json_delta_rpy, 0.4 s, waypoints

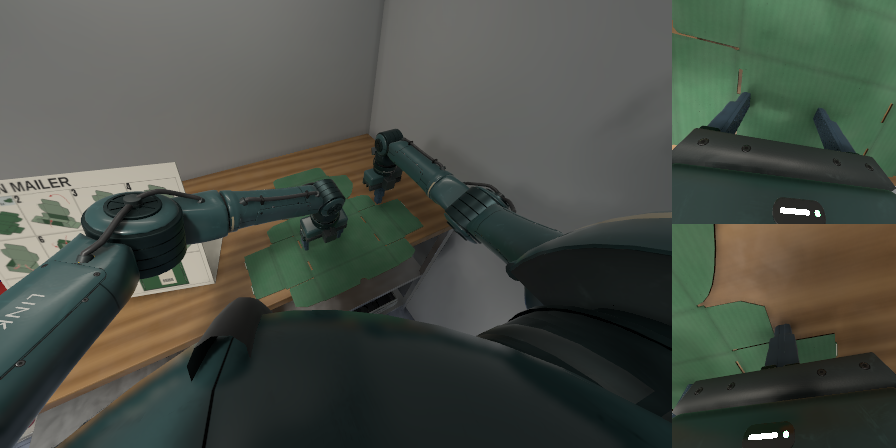R 576 -349 12, 0 0 -100, 10 -100 0, 0. L 477 -120 16, 22 3 -97, 11 -99 0, 89. Base. Head -20 50. Camera 97 -25 547, 61 -22 -76, -34 -94 0

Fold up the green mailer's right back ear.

{"right": {"position": {"x": 6.6, "y": 8.6, "z": -2.0}, "rotation": {"roll": 0.5, "pitch": -0.2, "yaw": 1.0}}, "left": {"position": {"x": 0.4, "y": 0.9, "z": -15.8}, "rotation": {"roll": 0.5, "pitch": 0.5, "yaw": 0.0}, "grip": 0.82}, "base": {"forward": 0.0, "left": -0.1, "turn_left": 0.0}, "head": {"pan": 0.1, "tilt": 0.0}}
